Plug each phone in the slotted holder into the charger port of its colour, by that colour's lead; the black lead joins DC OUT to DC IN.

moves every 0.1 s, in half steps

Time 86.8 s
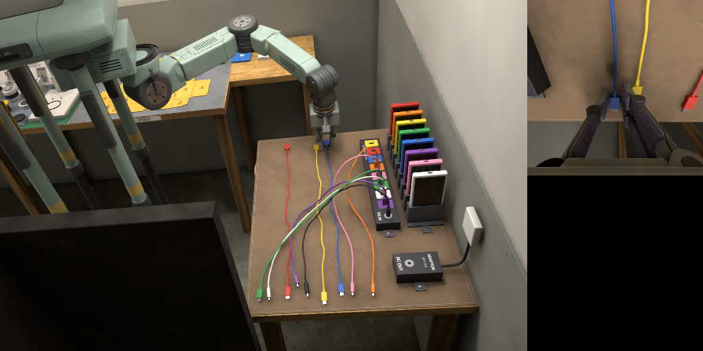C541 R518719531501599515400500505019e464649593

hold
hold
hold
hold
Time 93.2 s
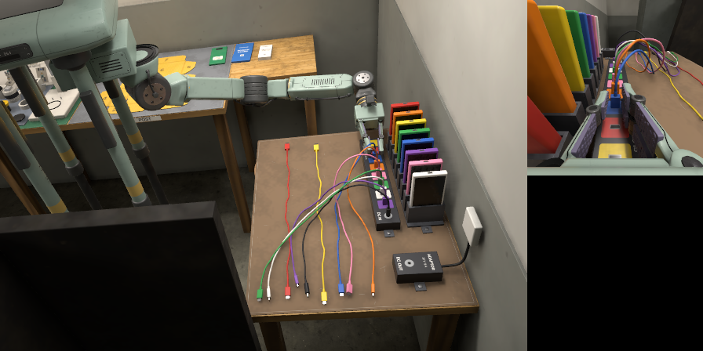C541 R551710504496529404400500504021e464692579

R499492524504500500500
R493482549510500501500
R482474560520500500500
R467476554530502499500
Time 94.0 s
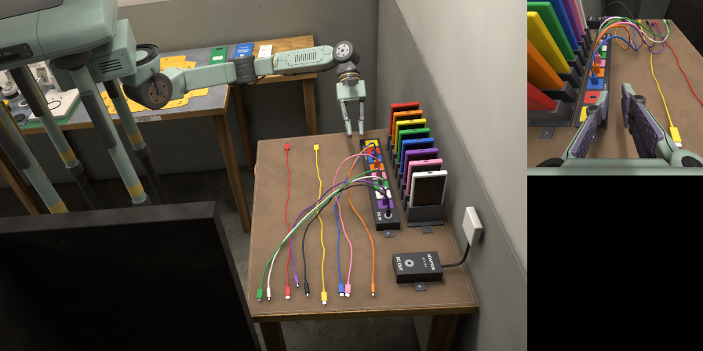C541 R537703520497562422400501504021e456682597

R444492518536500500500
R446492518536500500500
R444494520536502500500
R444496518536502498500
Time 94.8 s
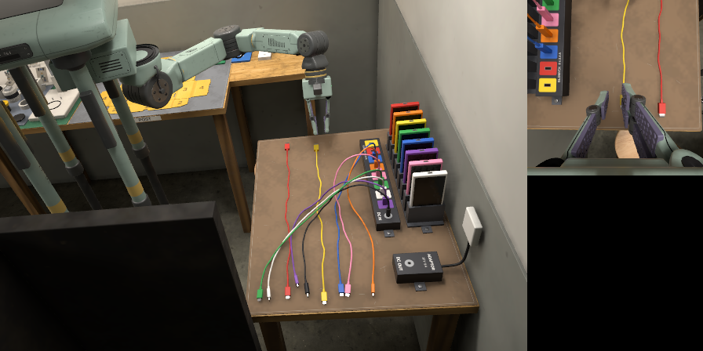C541 R513702528499594465400501504021e448661610

R440506520534502500500
R438508521536500500500
R436512521536500500500
R436512521536500498500
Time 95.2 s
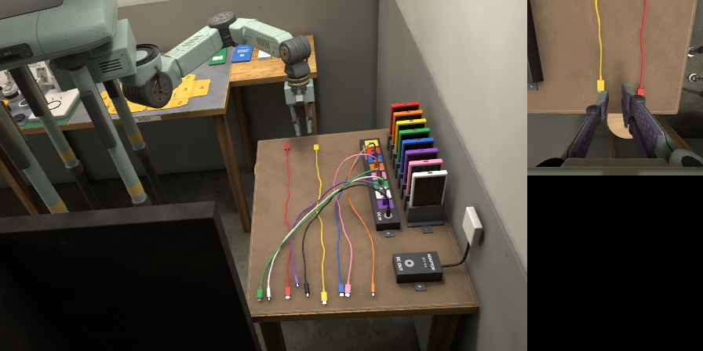C541 R500704533500600490400501505021e446651611

R436514521536500498500
R442512518532500501500
R451512515526500501500
R465510512520500500500
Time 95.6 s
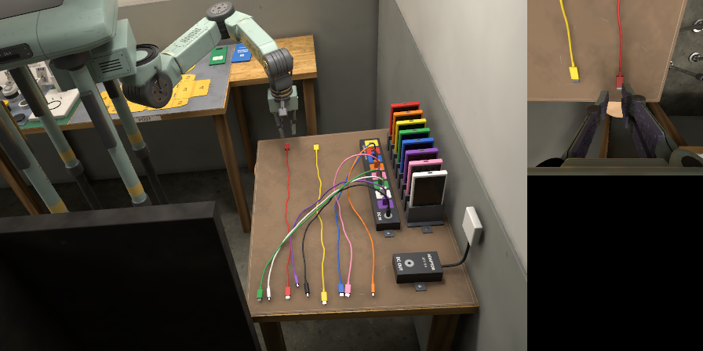C541 R488707536501599512400501505021e446642610

R481506506
hold
R500500502500500502500
hold
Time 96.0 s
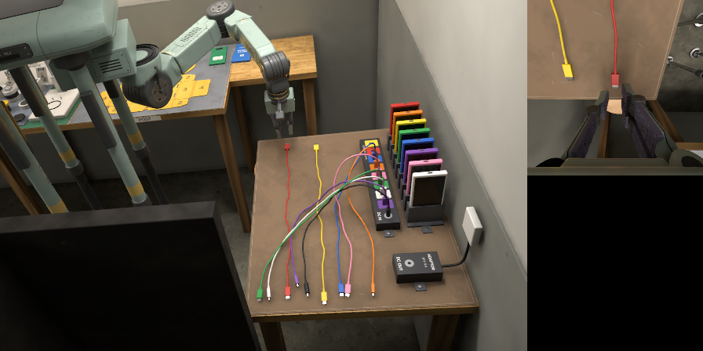C541 R487707537501599515400500505021e447641609

R500500500
hold
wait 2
R500516484
R499534468
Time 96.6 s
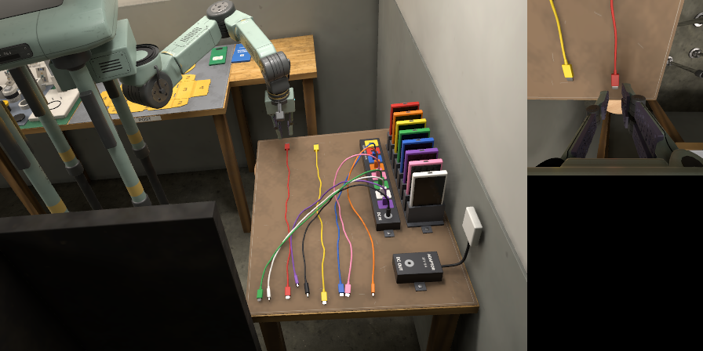C541 R487708536501599515400500505021e448641609

R497544470
R498544482e517526488
R499536492500500500500e510524495
R500526498e506516495
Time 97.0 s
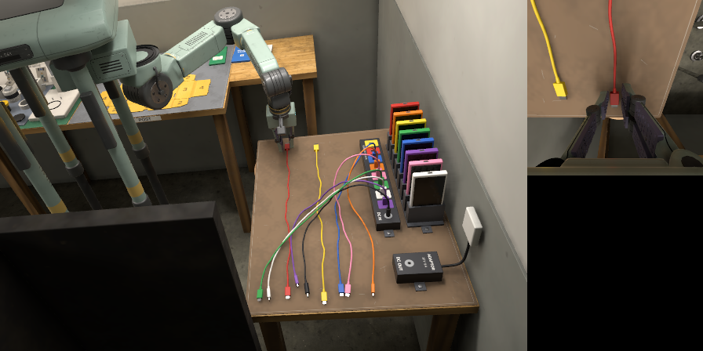C541 R486717532501599515400500505021e452646606

R500516500e500510502
R500510500
hold
hold
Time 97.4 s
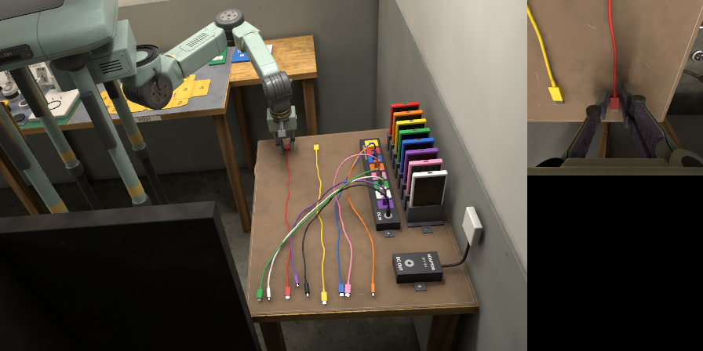C541 R486719532501599515400500505021e452648606

R500500500500500500479
hold
hold
hold
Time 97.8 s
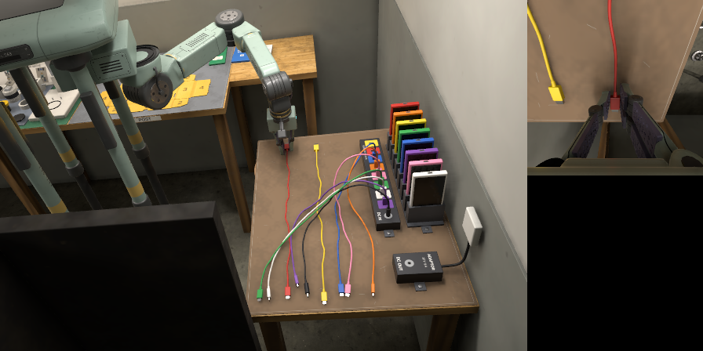C541 R486719532501599515400500505015e452648606

hold
hold
hold
hold
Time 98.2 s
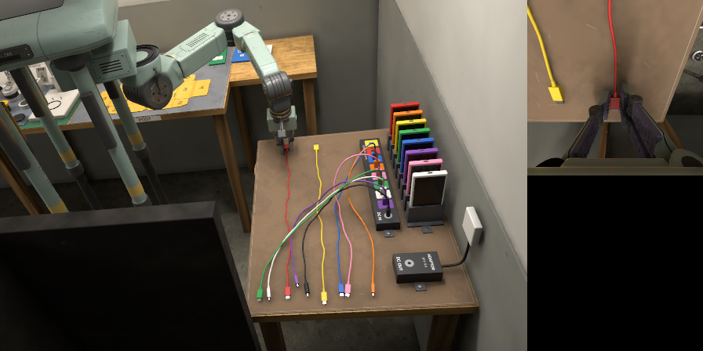C541 R486719532501599515400500505015e452648606

R502480496490500501500
R505460491478500500500
R517452488470500501500
R531456487466500502500
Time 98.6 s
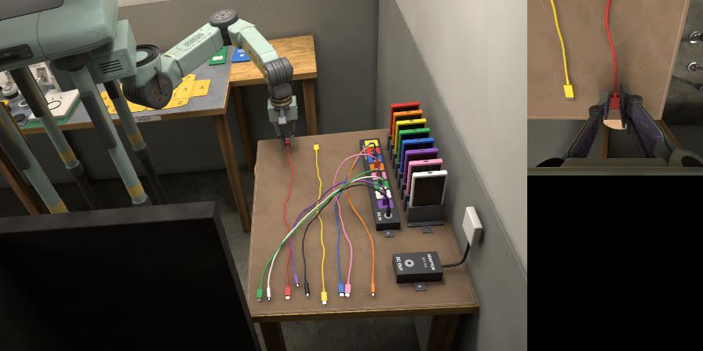C541 R489711530500600499400500505015e448649610

R549468487464500502500
R559478488462500502500
R565484487462500502500
R565486489462500500500
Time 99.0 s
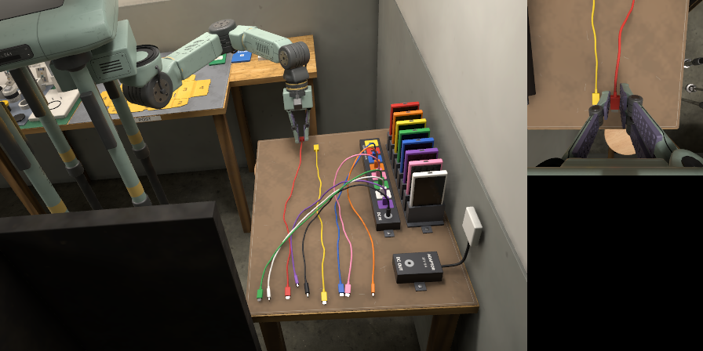C541 R501707527498596472400499505015e445657613

R567486489464500500500
R567486489464500500500
R567484487464500502500
R567486487462500502500
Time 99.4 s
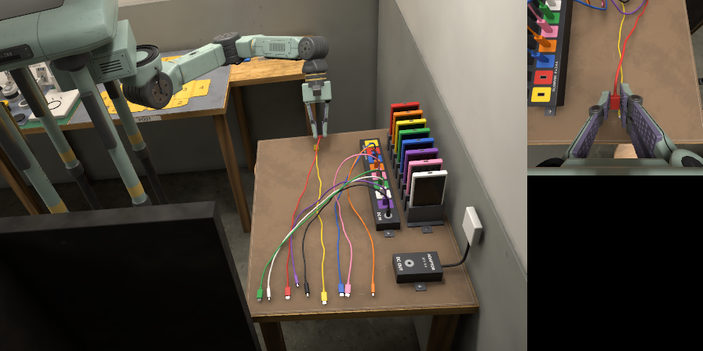C541 R515703524497585448400499505015e446667611

R567484487462498500500
R565486489464498500500
R565484489464500500500
R565484489464500502500
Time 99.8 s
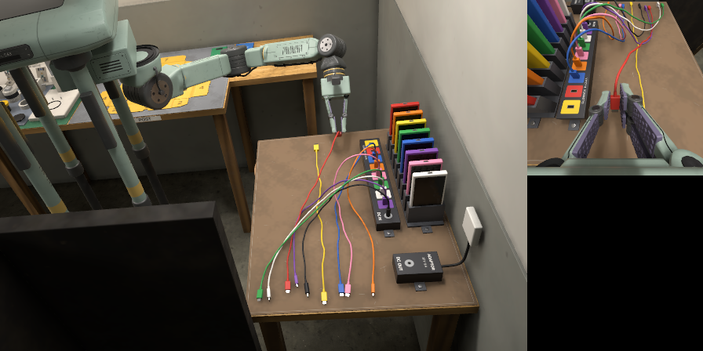C541 R529700522496568427400500505015e450677605

R565486487464498502500
R563490485462498502500
R561494486462498500500
R559498484464500500500
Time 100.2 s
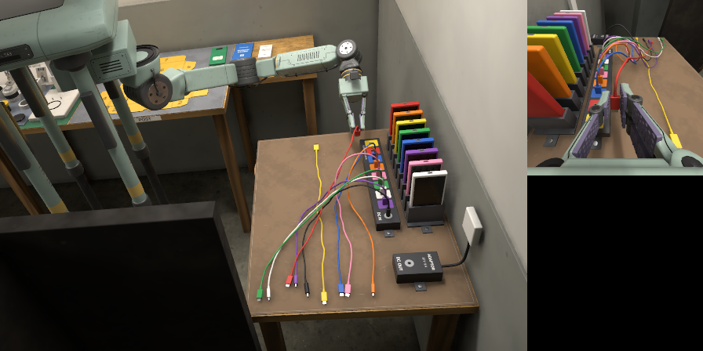C541 R542698519495546411400500505015e457683595

R550508479464500500500
R541520474466498502500
R528526477474498501500
R518526482482498500500
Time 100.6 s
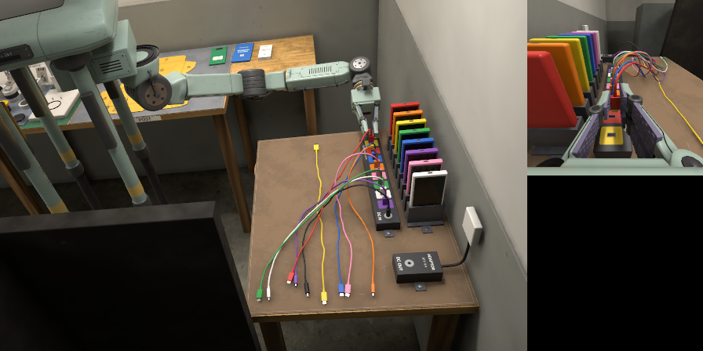C541 R550702514495525403400501505015e463689584

R511522489
R505518493498500500500
hold
hold
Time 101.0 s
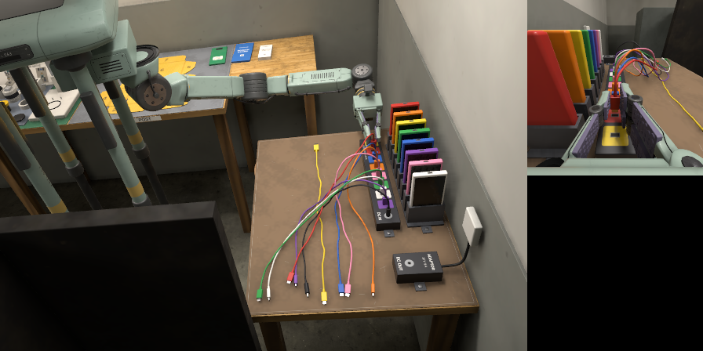C541 R551705513495523403400500505015e464691581

R500500500
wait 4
R500502502
R500506502498500500500
R500508502
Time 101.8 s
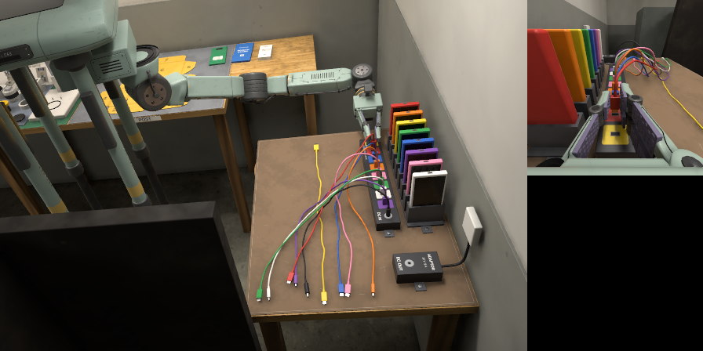C541 R551706514495523403400500505015e464691581

R500508500
R500508500
R500508500
R500508502502500502500
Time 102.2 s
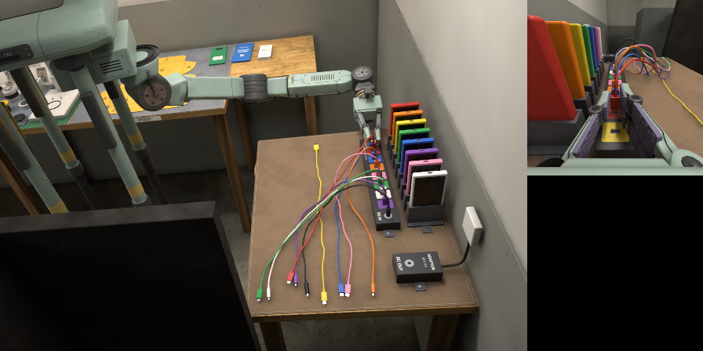C541 R551707514495522403400501505015e464692580

R500510504506500501500
R500512504510500501500
R500516502512500499500
R500518502512498499500
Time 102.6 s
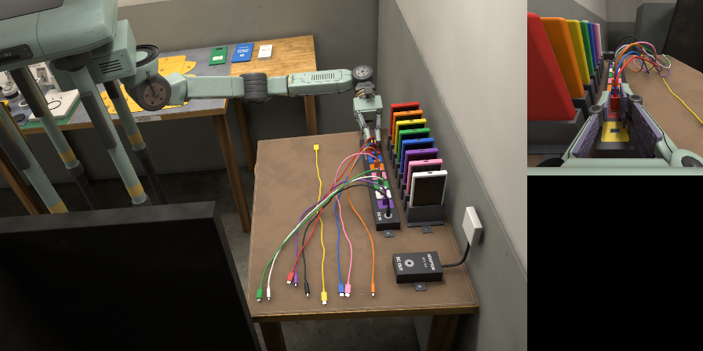C541 R551708513495526403400501505015e464691580

R500524504508498501500
R500528504
R502530502
R502530500
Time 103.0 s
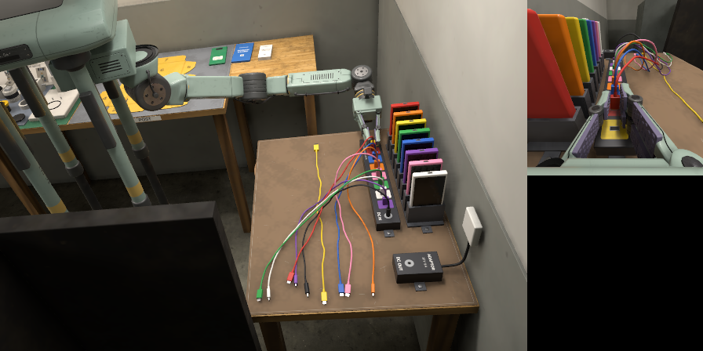C541 R551709514496526404400501504015e464691581

hold
hold
R500512500506500501510
R500504500506500501506
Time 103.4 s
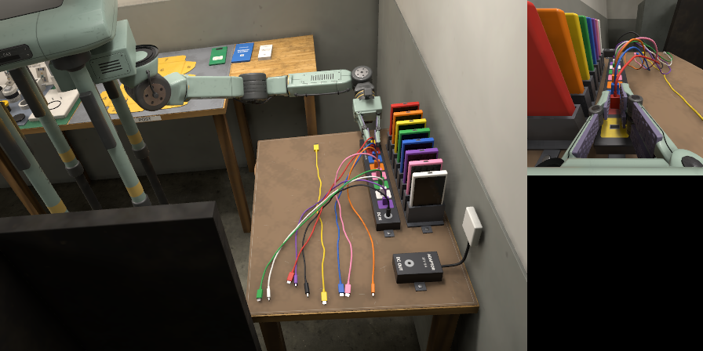C541 R551710514496528404400500504017e464691581

R500496498
hold
hold
R502500502
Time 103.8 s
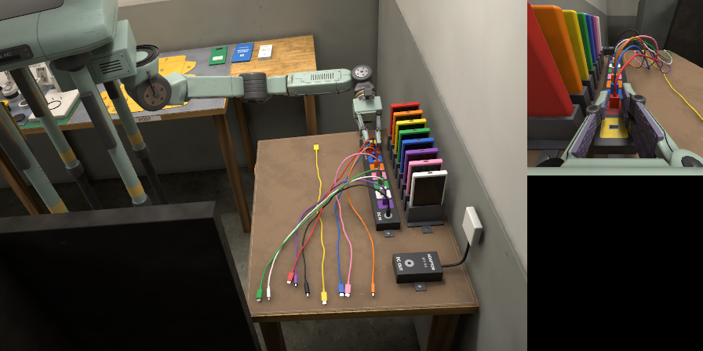C541 R551710514496529404400500505021e464691581

hold
hold
hold
R499490526504500500500
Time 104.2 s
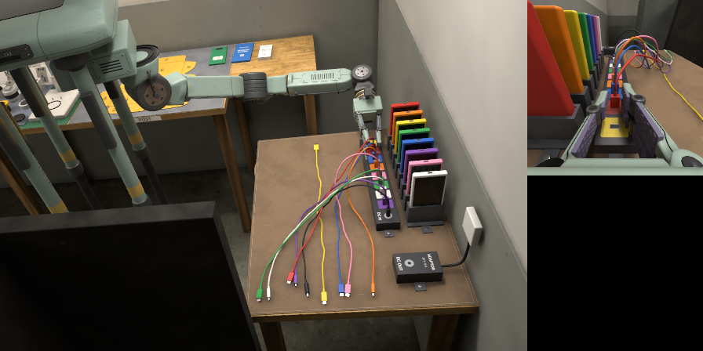C541 R551710514496529404400500505021e464691581

R493482551510500499500
R482474558522500498500
R473476547534502498500
R467480532538502498500
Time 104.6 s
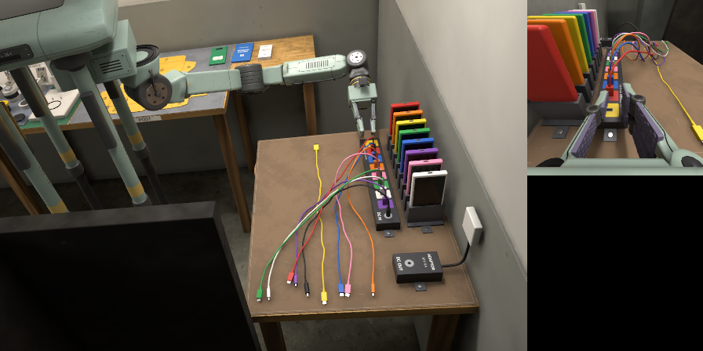C541 R548705524496543410400500505021e461685590

R464486520540502498500
R463490510538502498500
R462490506538502498500
R462492504538502498500
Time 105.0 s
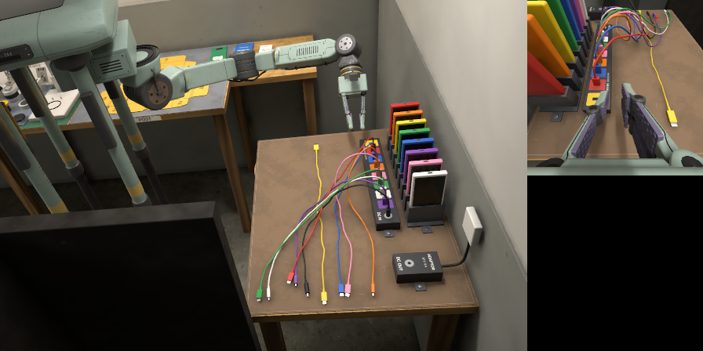C541 R540703527496566425400501506021e457677598

R462492504540502498500
R462494504540502498500
R462496506538502498500
R460500506538502498500
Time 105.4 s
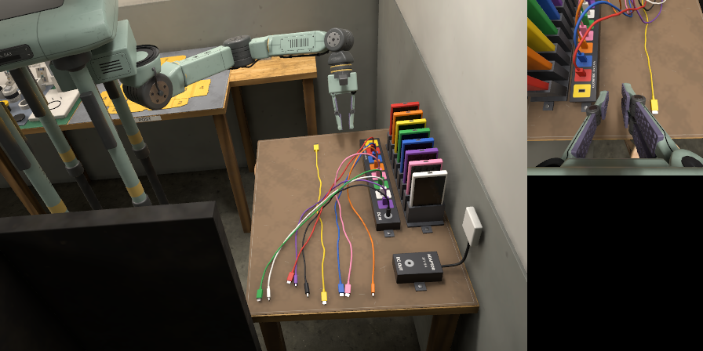C541 R532702528497585447400501507021e456666602

R458502506538502498500
R458504504538502498500
R458508504538502498500
R458510504540502498500
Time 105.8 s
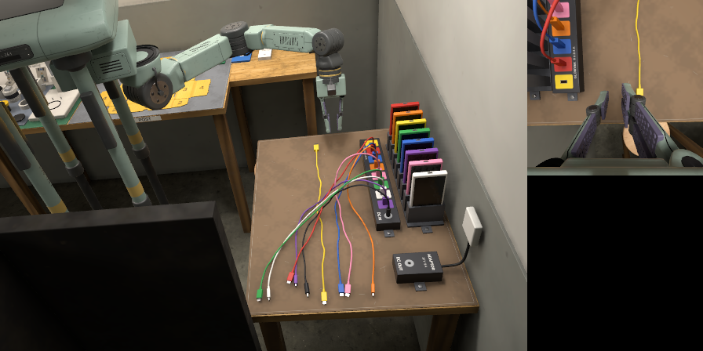C541 R523702529499596473400501508021e455656603

R458512506538502498500
R456512507538502498500
R456514507538502498500
R460514504534500498500
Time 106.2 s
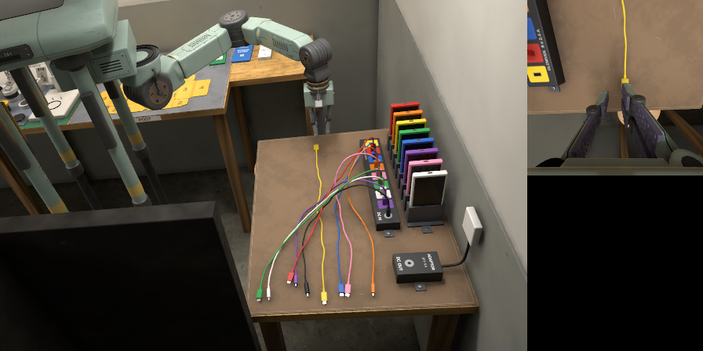C541 R514705531501600501400501510021e457646601

R466512504528500497500
R480508502518500498500
R494502501
hold
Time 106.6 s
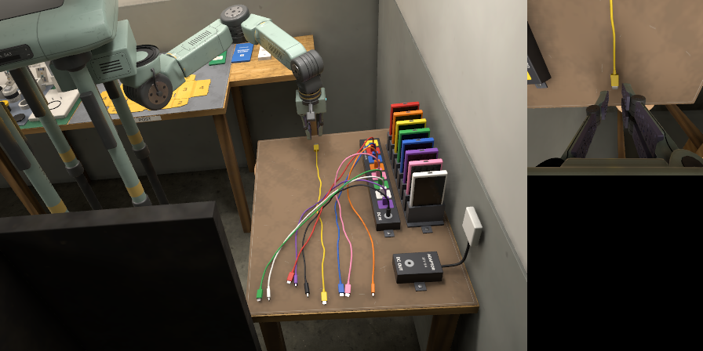C541 R510707531502599515400501510021e459642598

hold
hold
hold
hold
R498518484500498502500
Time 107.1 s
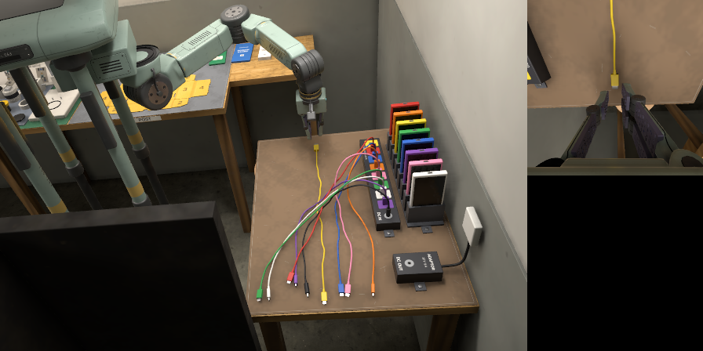C541 R510707531502599514400501509021e459642598

R499536470
R499546470500498502500
R500542484500498500500
R499536492
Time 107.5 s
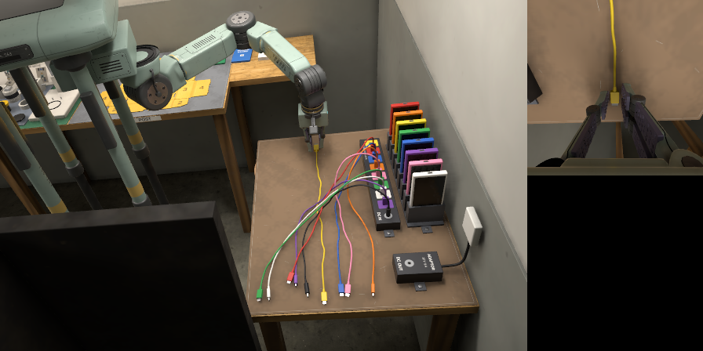C541 R509716526501599515400499508021e463646594

R500526498
R500518500
R500508500
R500504500
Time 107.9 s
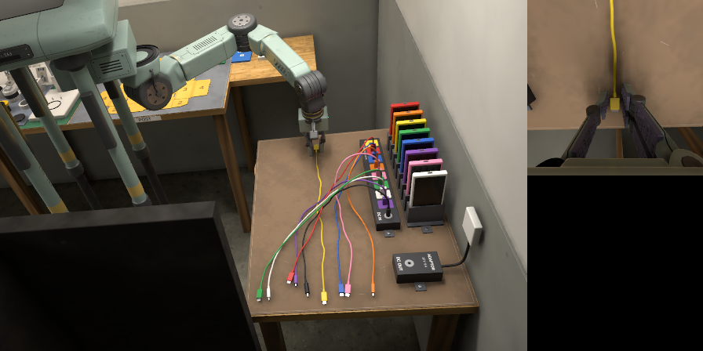C541 R509719526501599515400500508021e463648594

hold
R500502500500500500479
hold
hold
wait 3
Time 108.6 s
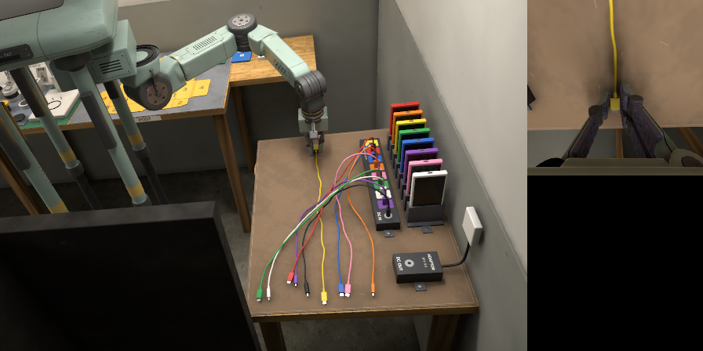C541 R509719526501599515400499508016e463648594

hold
hold
hold
hold
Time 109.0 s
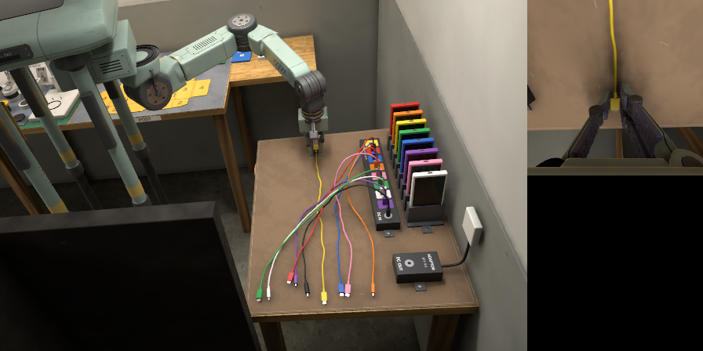C541 R509719526501599515400499508015e463648594

R504478498490500501500
R507456493476500500500
R514450495466498502500
R522458496462498502500
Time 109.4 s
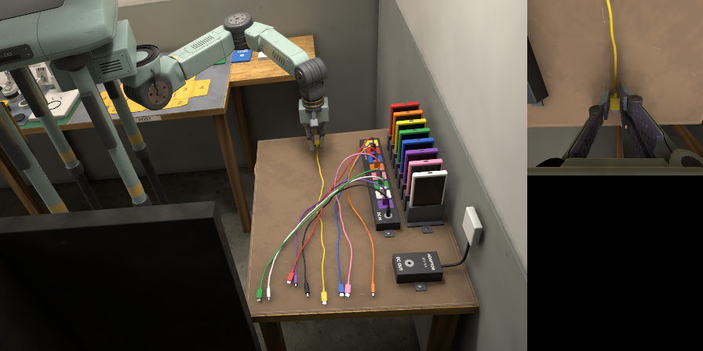C541 R511712525500600500400500507015e459649599

R534468498460500502500
R540476502460500502500
R543482506460500502500
R543484506460500502500
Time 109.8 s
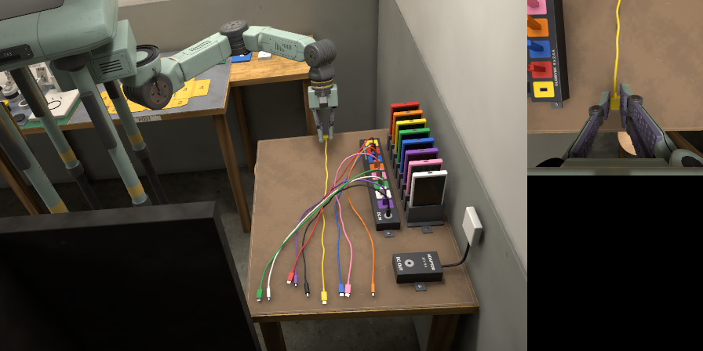C541 R519707525498596472400500507015e455657604

R543484506460500502500
R545484505460498502500
R545484505460498502500
R545484505460500502500
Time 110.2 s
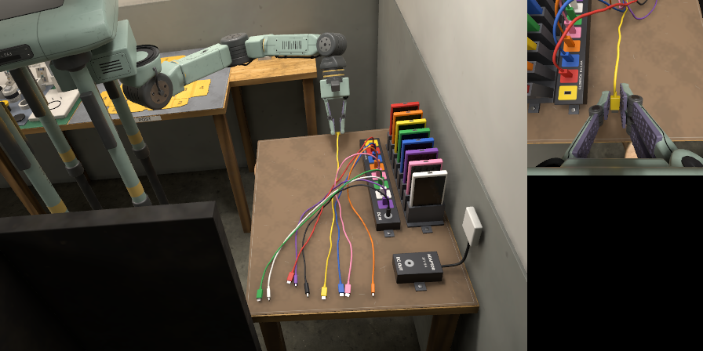C541 R528703526497584445400500506015e453668605

R543484506460500502500
R543484506460498502500
R543486504460498502500
R544488501460498502500
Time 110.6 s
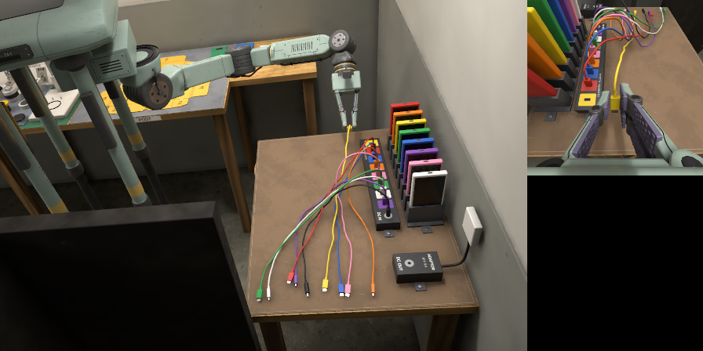C541 R537700527495564423400500506015e455677601

R544490499460500500500
R544494497460500502500
R541504490462498502500
R536516482464498502500
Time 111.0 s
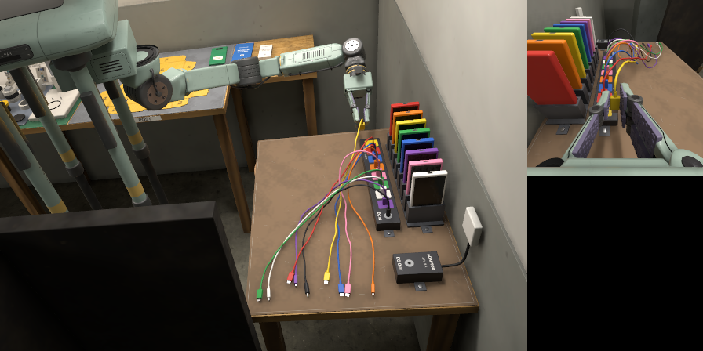C541 R546699527494539408400500506015e460683592

R530524481470498501500
R522528482478498500500
R513524487488500501500
R507518493496500500500
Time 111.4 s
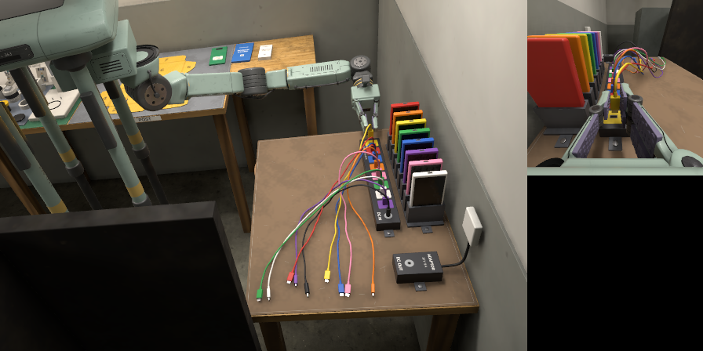C541 R551704523495523403400500505015e464688583

R504510498
R500504500
hold
hold
